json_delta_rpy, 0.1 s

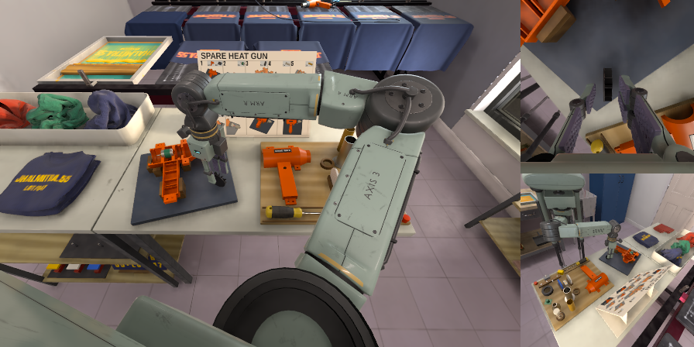R 548 280 78, 0 -1 -100, 100 -9 0, 35. Base. Head 20 50. Camera 228 26 536, 60 22 -77, 34 -94 0

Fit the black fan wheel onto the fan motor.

{"arm": {"position": {"x": 0.0, "y": 0.0, "z": 0.4}, "grip": 0.07}}
